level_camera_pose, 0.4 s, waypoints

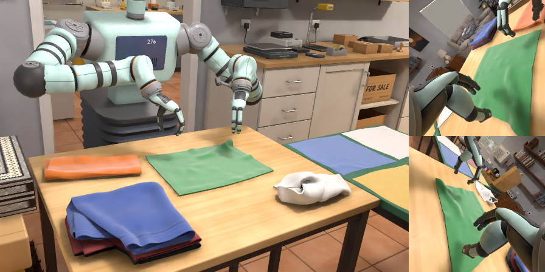R -77 422 1091, 5 100 -4, 90 -6 -43, 45, tips 12 11 104, 18 68 105, 3 68 105. L 123 423 1148, 0 100 -6, 4 6 100, 44, tips 12 -11 104, 18 -68 105, 3 -68 105. Base. Camera 1311, 2 37 93, 100 -6 0
R481606523505600496590494457045t500500500i500500500m500500500 L531606537500600494504506600044t500500500i500500500m500500500 B500500500

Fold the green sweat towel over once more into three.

R497606528503600500600497502045 L535606518499600497549503587045m500499500
